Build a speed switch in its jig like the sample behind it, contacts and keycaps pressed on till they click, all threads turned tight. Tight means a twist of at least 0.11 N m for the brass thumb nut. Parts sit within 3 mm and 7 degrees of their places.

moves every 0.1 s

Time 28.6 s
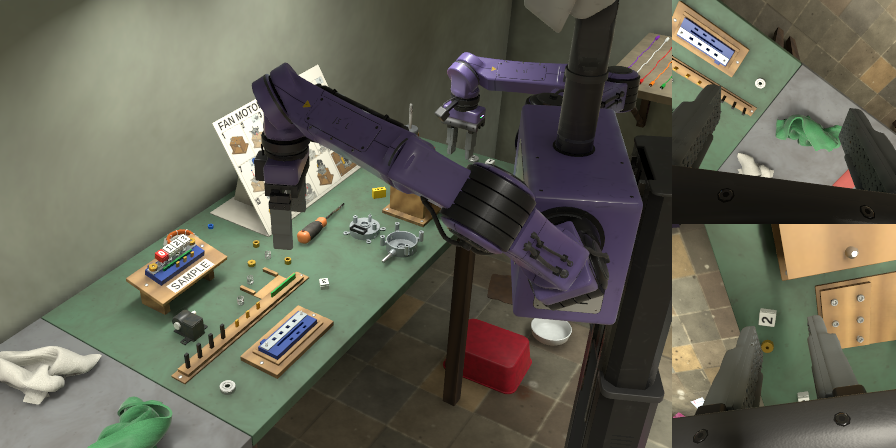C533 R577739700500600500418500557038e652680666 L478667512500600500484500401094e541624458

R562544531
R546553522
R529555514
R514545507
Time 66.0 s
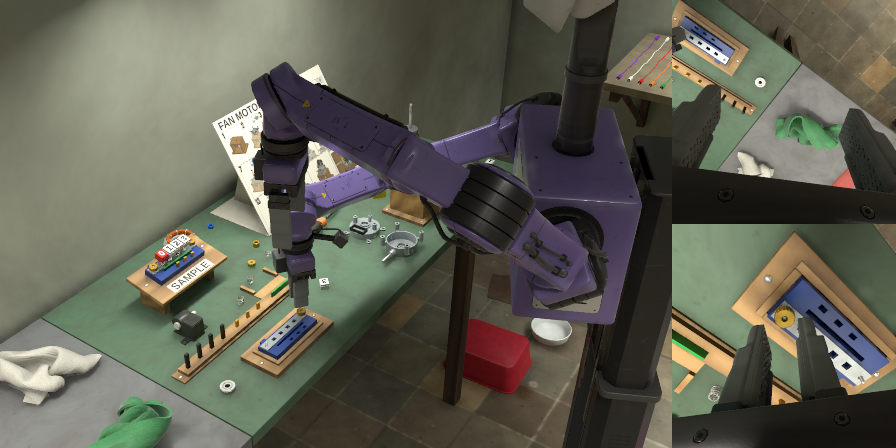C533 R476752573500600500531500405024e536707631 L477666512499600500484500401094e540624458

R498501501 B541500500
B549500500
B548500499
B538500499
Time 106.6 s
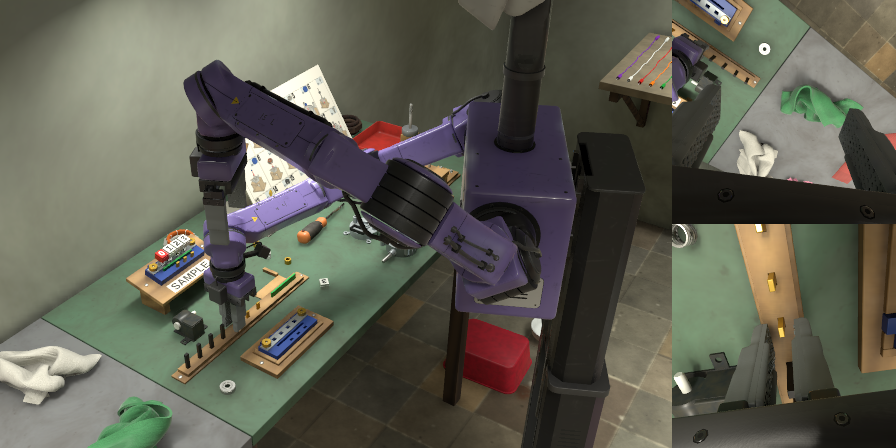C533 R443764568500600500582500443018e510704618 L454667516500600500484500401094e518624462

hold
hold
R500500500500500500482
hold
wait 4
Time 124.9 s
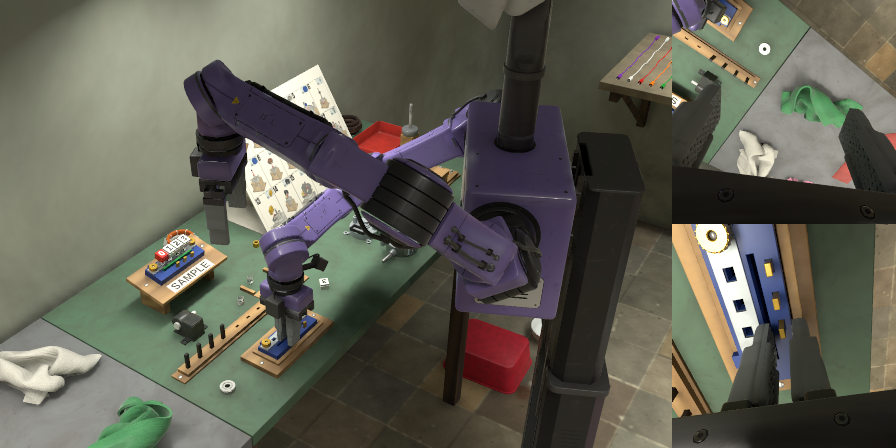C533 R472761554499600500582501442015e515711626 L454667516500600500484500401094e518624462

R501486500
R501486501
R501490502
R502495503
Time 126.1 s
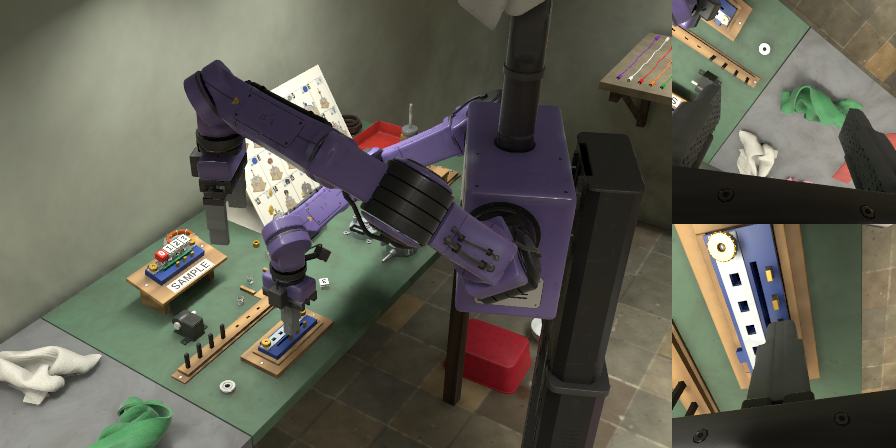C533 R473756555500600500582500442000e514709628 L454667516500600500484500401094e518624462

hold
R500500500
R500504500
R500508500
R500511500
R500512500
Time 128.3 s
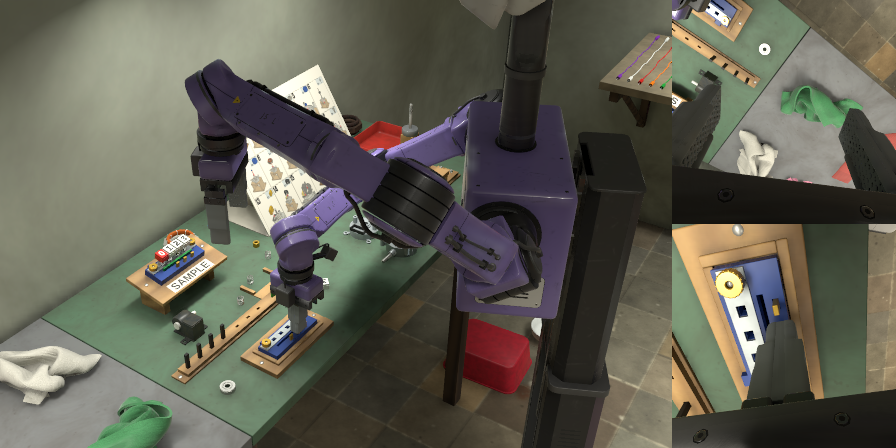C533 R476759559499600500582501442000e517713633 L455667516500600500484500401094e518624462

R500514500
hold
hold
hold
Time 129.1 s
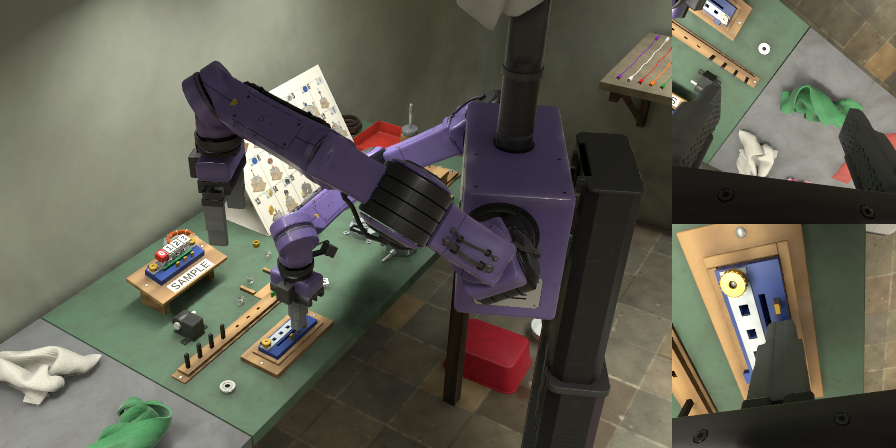C533 R477757560500600500582500442000e516712634 L454667515500600500484500401094e518624462

R512498516
R508506510
R502511503
R499513500
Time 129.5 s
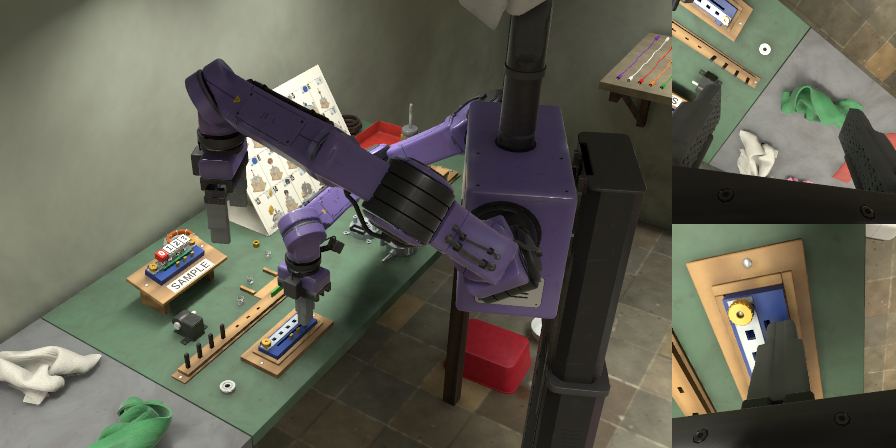C533 R480759564500600500582500442000e518713638 L455667516500600500484500401094e518624462

R499513499
R501514500
R501514500
hold
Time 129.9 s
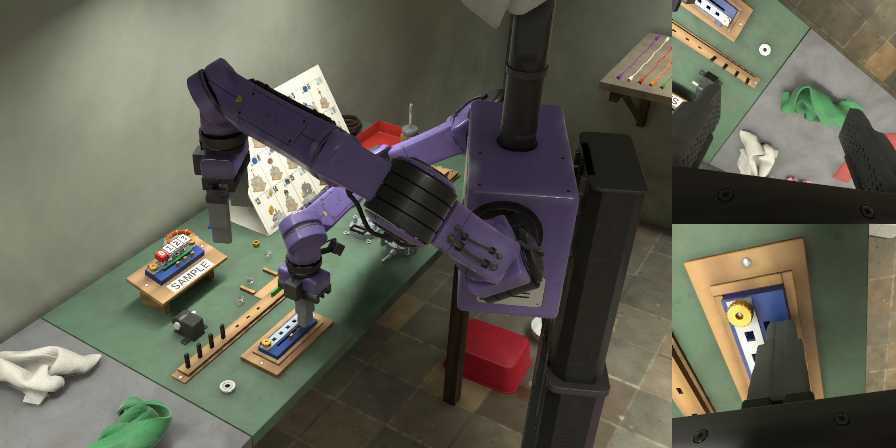C533 R480759564499600500582501442000e519713638 L455666516500600500484500401094e518624462

hold
R500507500
R500499500
R500483501
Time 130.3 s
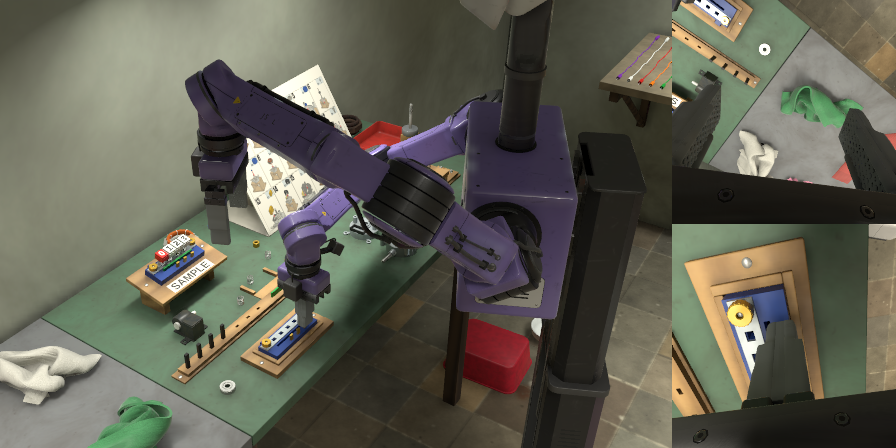C533 R480759564499600500582501442000e518713638 L455667516500600500484500401094e518624462

R498467503
R493458513
R487463526
R477478544
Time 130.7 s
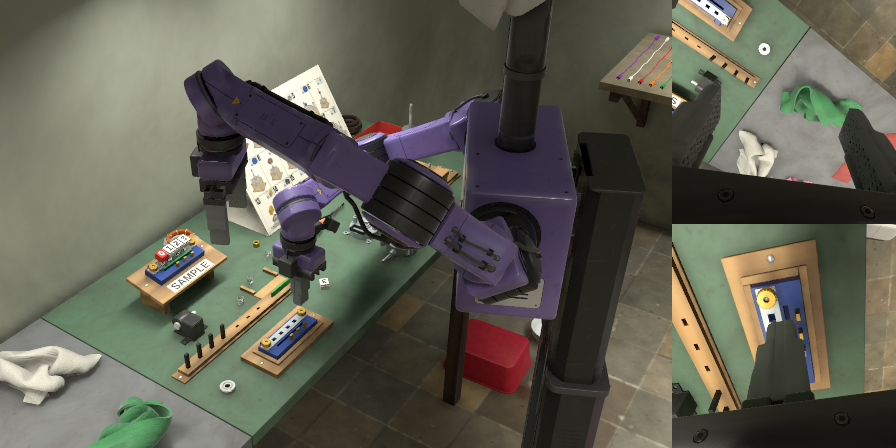C533 R478748567500600500582501442000e516707641 L455667516500600500484500401094e518624462

R468493557
R464511564
R466524561500500500518
R475537547
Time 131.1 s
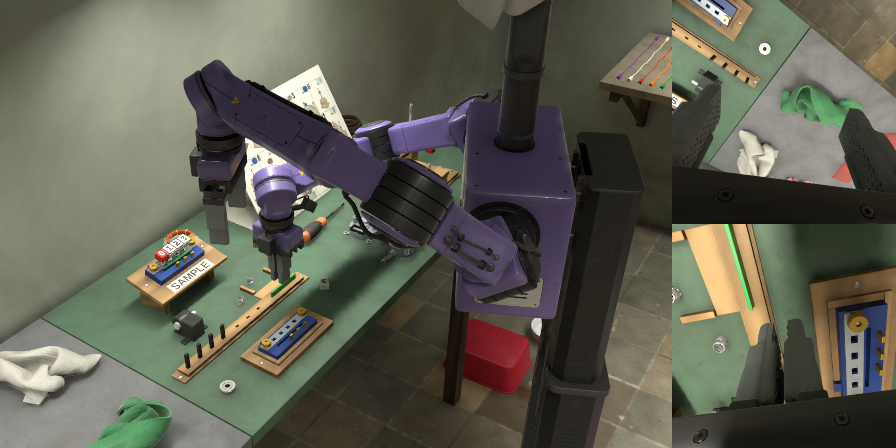C533 R465750590500600500582500442018e520705651 L454667516500600500484500401094e518624462

R484543530
R492540515
R497530506
R499516501
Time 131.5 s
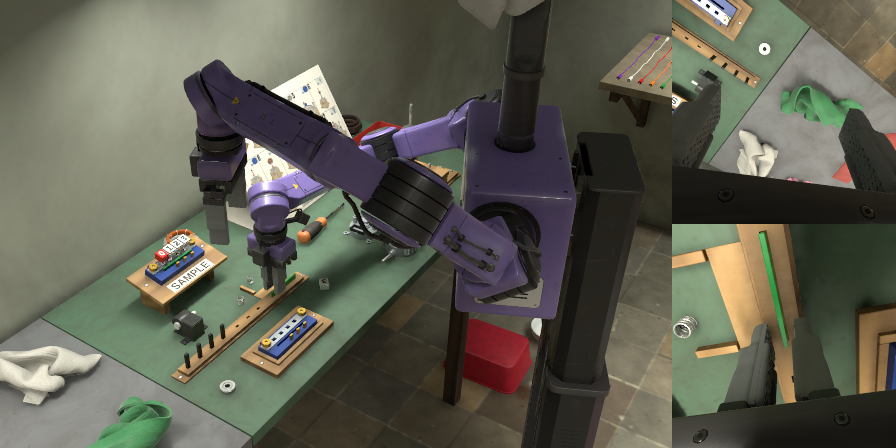C533 R462763595500600500582500442018e523709653 L454667516500600500484500401094e518624462

hold
hold
R501501500
hold
hold
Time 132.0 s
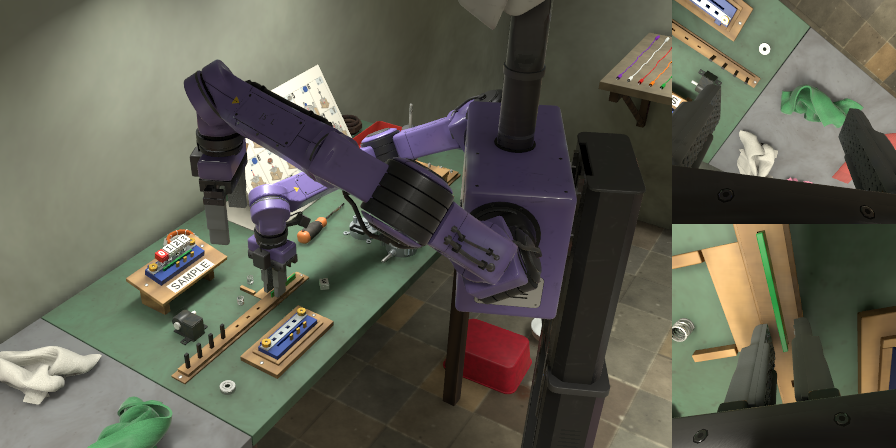C533 R462764595500600500582500442018e524710653 L454667516500600500484500401094e518624462

hold
R500500500
hold
R499500500500500500482
hold
R500500500
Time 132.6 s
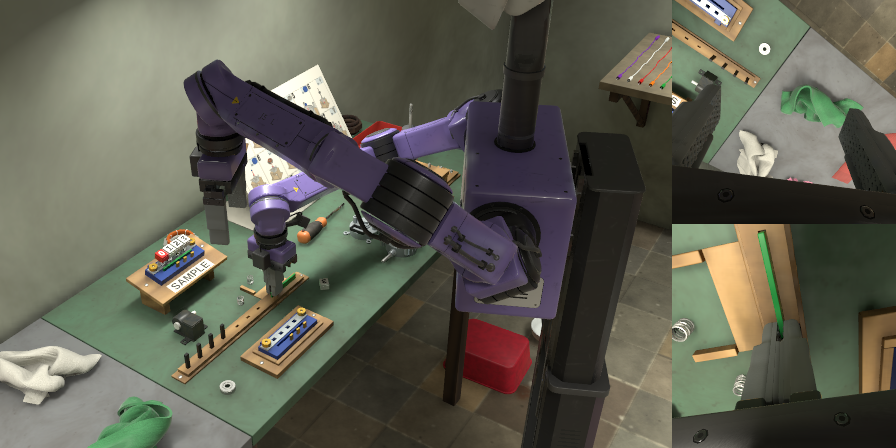C533 R462764595500600500582500442003e524710653 L454667516500600500484500401094e518624462

hold
R501499500
R500494500
R500486500
R500473497
R501462490
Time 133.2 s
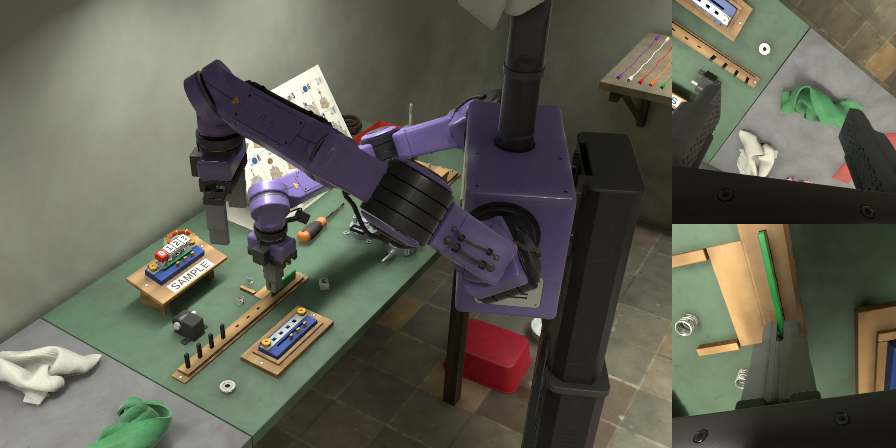C533 R462760595500600500582500442003e523708653 L454667516500600500484500401094e518624462

R503458474
R506463455
R509475437
R510486425
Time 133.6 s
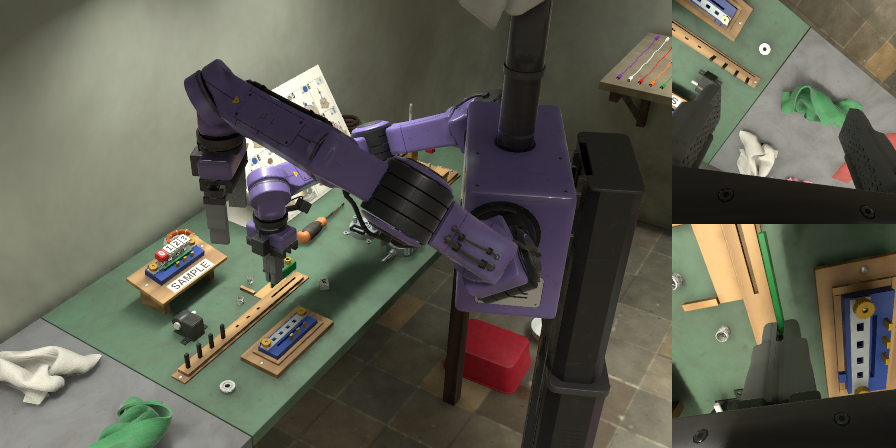C533 R464747583500600500582500442003e516703647 L455667516500600500484500401094e518624462

R510497422
R510505427
R508517444
R506527462e503518466
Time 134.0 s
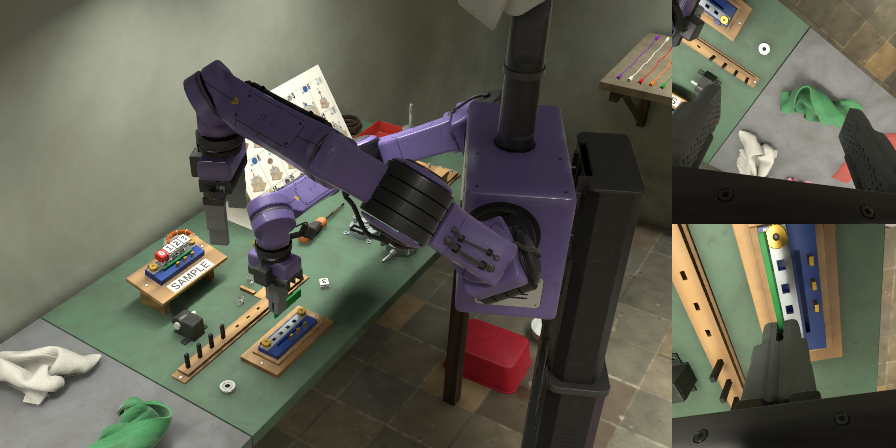C533 R467748558500600501582500442003e511703629 L454667516500600500484500401094e518624462

R503530480
R501525492
R500515498
R500507500
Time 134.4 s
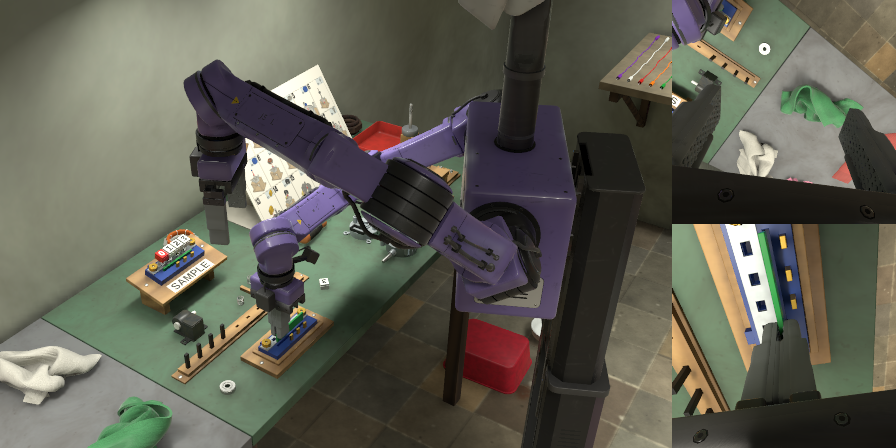C533 R468757553500600500582500442003e513709623 L454667516500600500484500401094e518624462

hold
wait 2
R501500500
hold
R501502500
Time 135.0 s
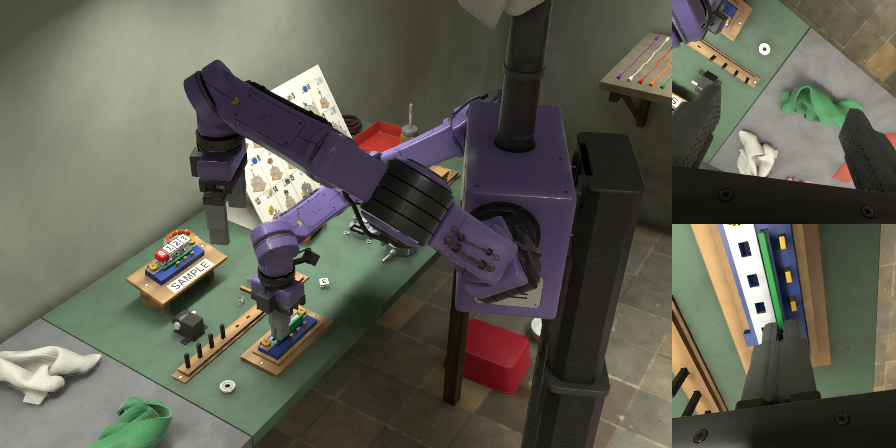C533 R468757553500600500582500442003e513709623 L454667516500600500484500401094e518624462

R501504500
R500506500
R500506500
R500504500
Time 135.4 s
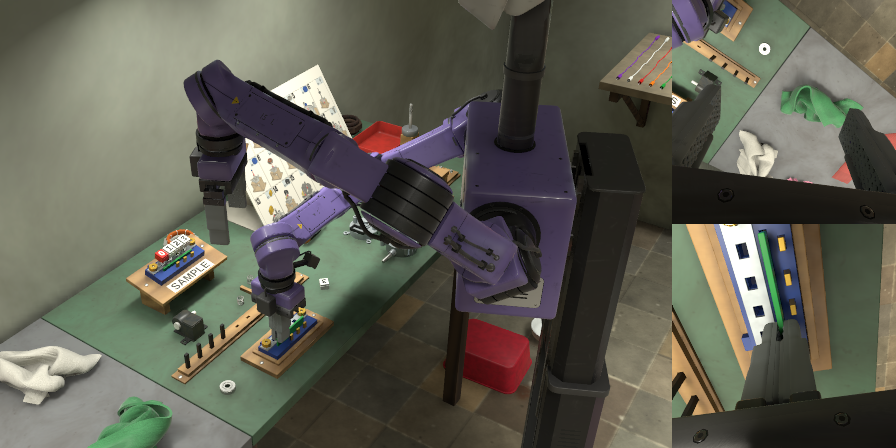C533 R468759553500600500582500442003e513710623 L454667516500600500484500401094e518624462

hold
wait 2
R500502500
R500504500
R500506500
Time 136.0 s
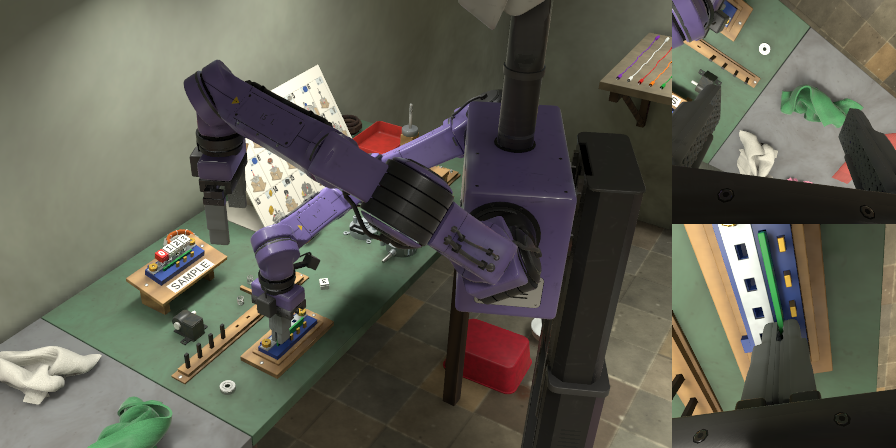C533 R468760553500600500582500442003e514710623 L454667516500600500484500401094e518624462

R500506500
hold
hold
hold
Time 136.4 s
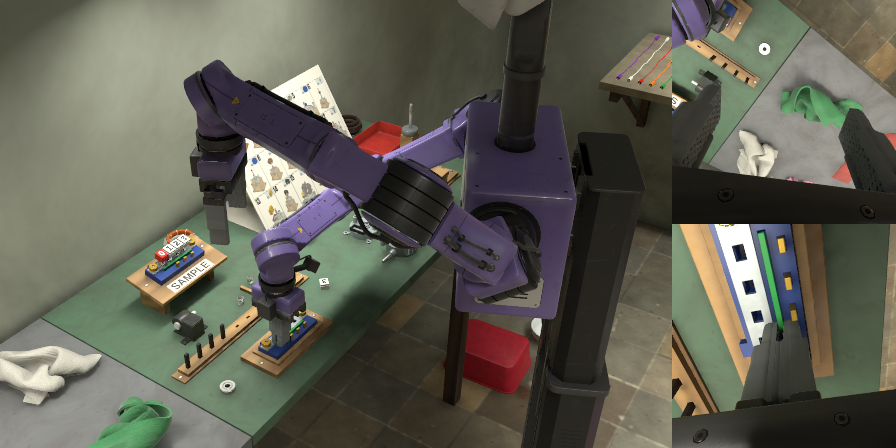C533 R468761553500600500582500442003e514711623 L454667516500600500484500401094e518624462

R500501500500500500512
R500500500
hold
hold
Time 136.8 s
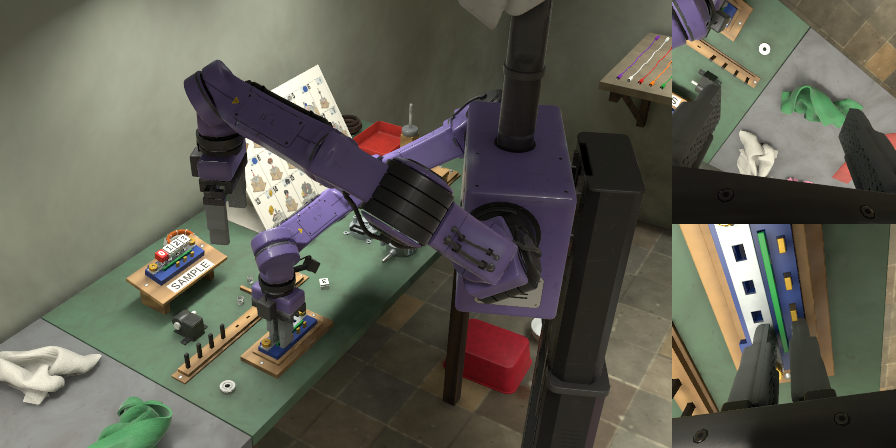C533 R468761553500600500582500442015e514711623 L454667516500600500484500401094e518624462

R500498500
R500493501 L497500503500497500500
R501484502 L492500506500492500500
R501470507500501500500 L484500512500484500500
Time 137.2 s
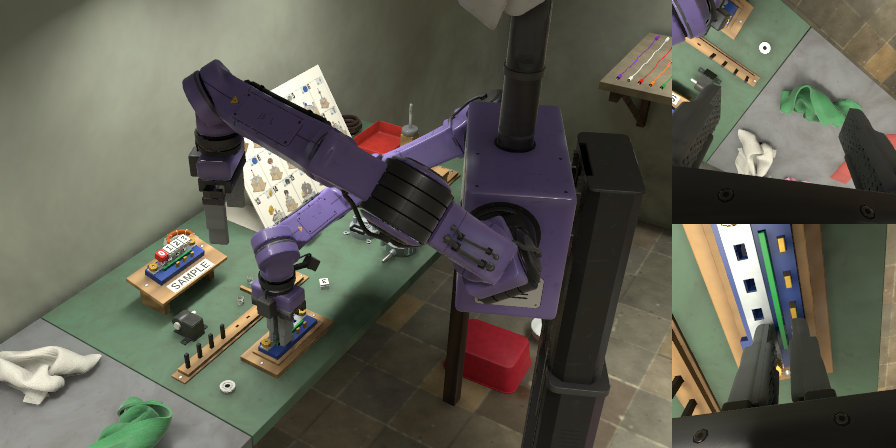C533 R468760553500600500582500442015e514710623 L454667516500600500486500401094e517624463

R502457516 L476502517500476500500
R506448533500502499500 L466508524500467500500
R509447551500503499500 L459517529500460500500e475501547
R513452566500505499500 L456532532500457500500e471509549
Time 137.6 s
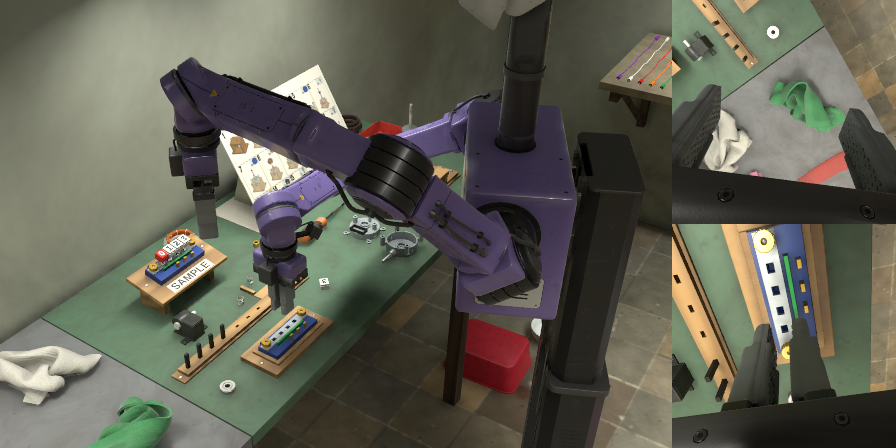C533 R469746559499600500581500441015e512703633 L445668522500600500515500401094e512622475

R516459575500506499500 L456547532500457501460e469517545
R520466579500506499500 L462560528500462501460e471521538
R522471581500505499500 L468569522500468501460e473525530
R526476581501505499500 L476575516500475501460e475527522
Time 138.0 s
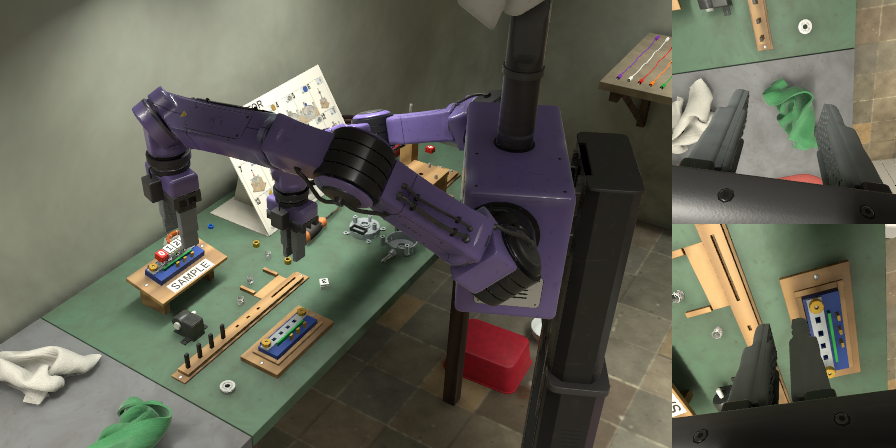C533 R475731587500600499576500436015e519698656 L430687533501600500563499422054e501628490

R528479581501506499517 L481578513500481501465e477529517
R530483581501506499500 L485580510500485501500e479530514
R532485582501506499500 L488581508500488501500e480533512
R534487582501506499500e570477549 L491582506500491501500
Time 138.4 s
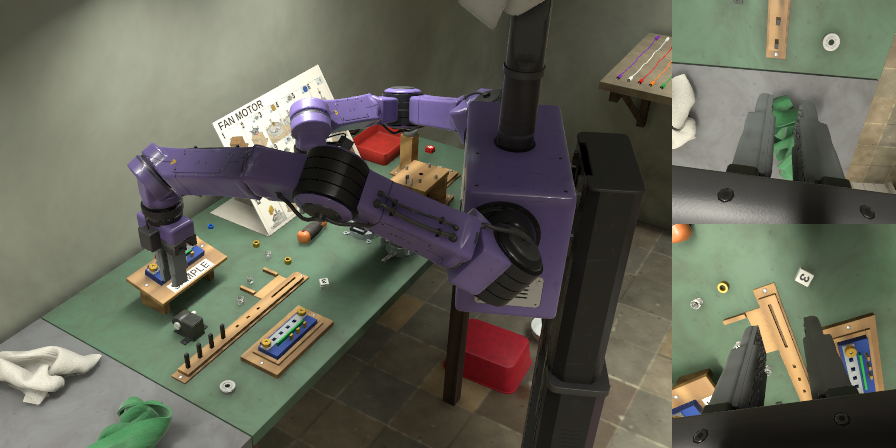C533 R485724615500600499572500431032e537693676 L424713537501600499577499436019e494639496

R537488581501506499500e578468544 L494582504500493501500
R539489579500506499500e584461536 L496582502
R541491577500507499500e587456526 L498579502501497501500
R544492576500507500500 L499572500
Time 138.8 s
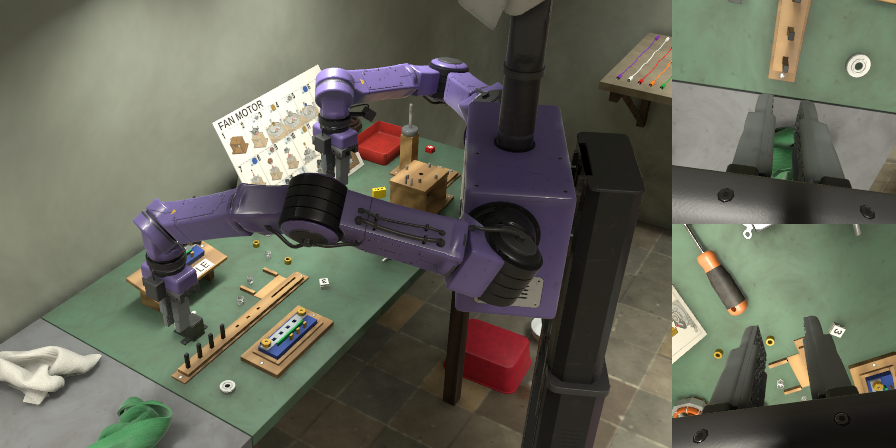C533 R497721641500600499567500426032e565681690 L422741538501600499581499442019e488652499

R546493575500507500500 L500561500
R548493574500506500500 L500545500
R550494573501506499500 L501530499
R552494571501506499500e571469476 L500516499
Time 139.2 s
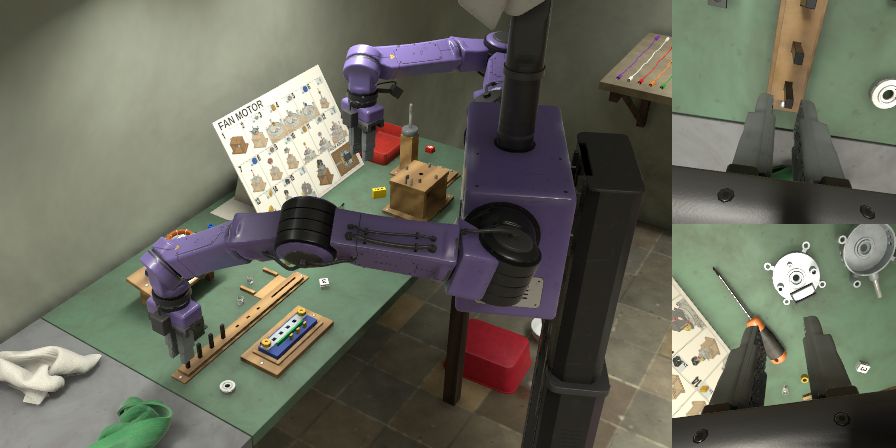C533 R511719664499600499562500422032e595668688 L422757539500600500582500442019e486663502

R554496569501506499500e565471471
R556496567500506500500
R557497566500506500500
R559497565500507500500
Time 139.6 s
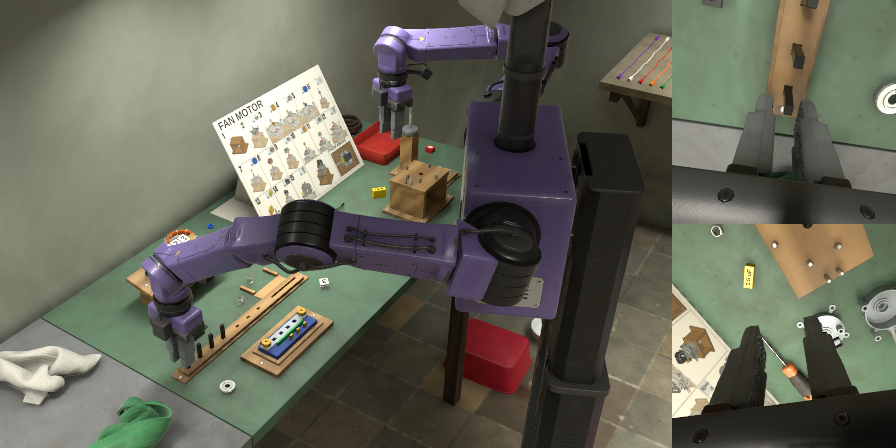C533 R532717690499600499556500417032e615659678 L422760538500600500582500442019e486664502

R561498564501507499500e532487472
R563499561501506499500e527488474
R565499559501506499500e521489477
R566499557501506499500e516493482
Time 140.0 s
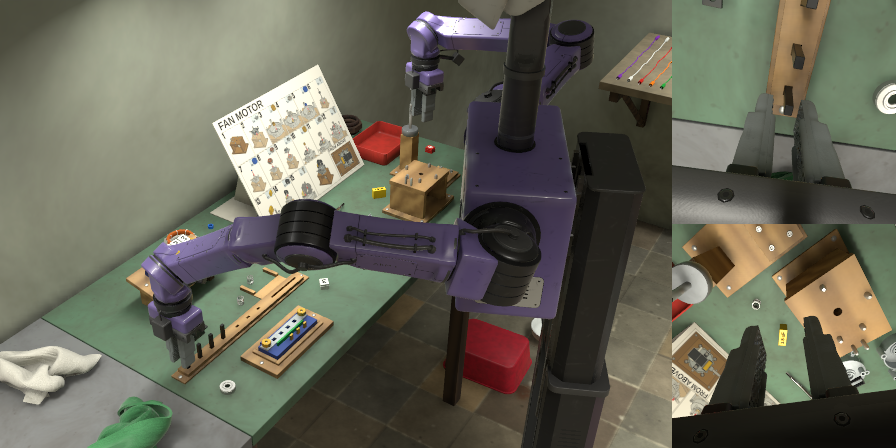C533 R550717709500600499550500413032e625656669 L422760538500600500582500442019e486664502

R566499556501506499500e511494486
R561500550501505499500
R553500542501504499500
R540500530500503499500
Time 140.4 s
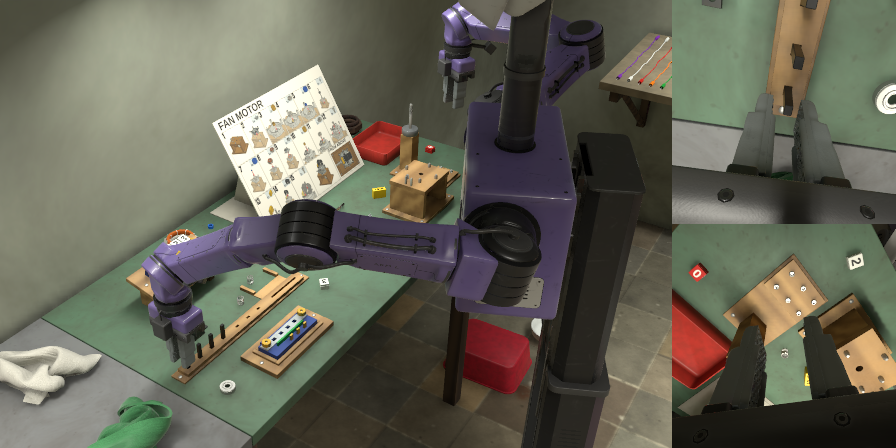C533 R574717728500600500544500410032e629654665 L422760538500600500582500442019e486664502

R527500520
R514500510
R505500504501501500500
hold
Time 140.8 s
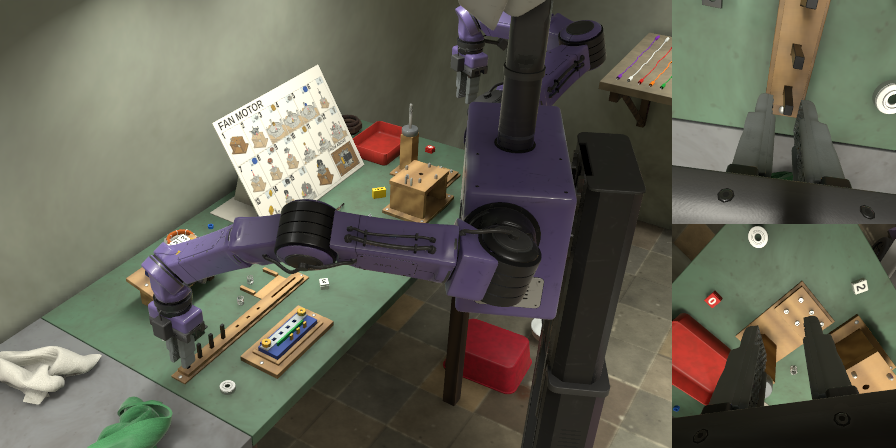C533 R581717733500600499542499409032e629654665 L422760538500600500582500442019e486664502

hold
R500500500
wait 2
L501500500
hold
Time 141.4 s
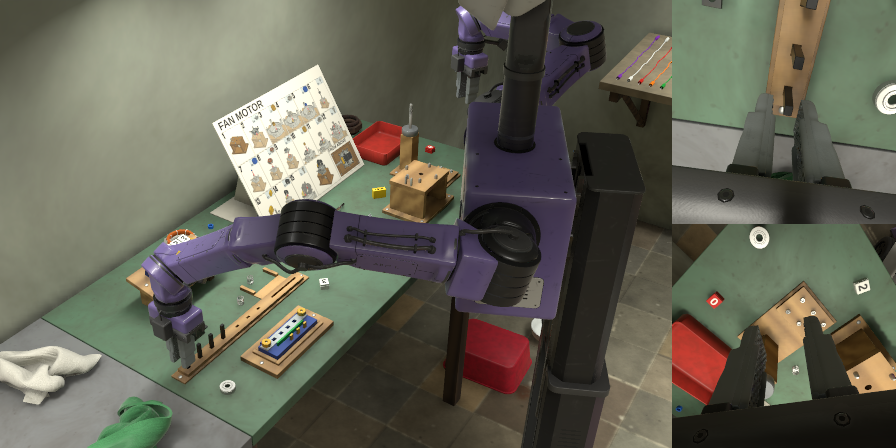C533 R581717734500600500542500409032e629655665 L422760539500600500582500442019e486664502

L501499500500500500481
hold
hold
hold
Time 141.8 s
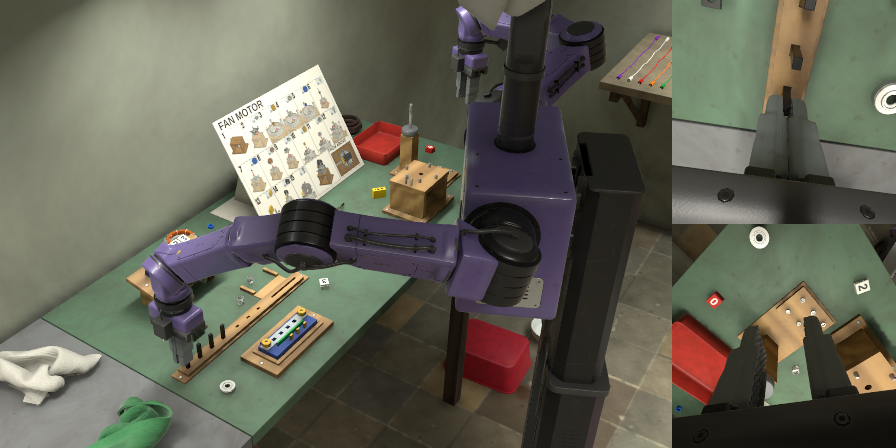C533 R581717734500600500542500409032e629655665 L422760539500600500582500442005e486663502

L500499500
L500494500
L500486500
L503472501
L508460504
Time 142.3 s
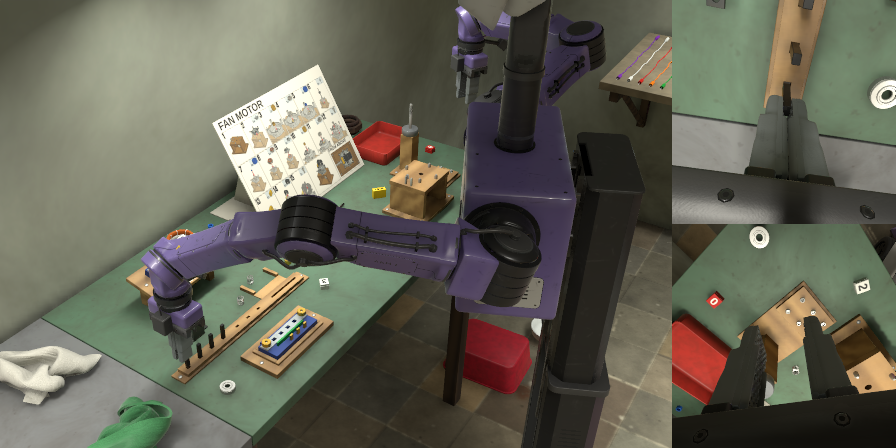C533 R581717734500600500542500409032e629655665 L422756539500600500582500442005e486660502

L523456512
L539461521e514455496
L556474531e518455501
L567485537e519459508
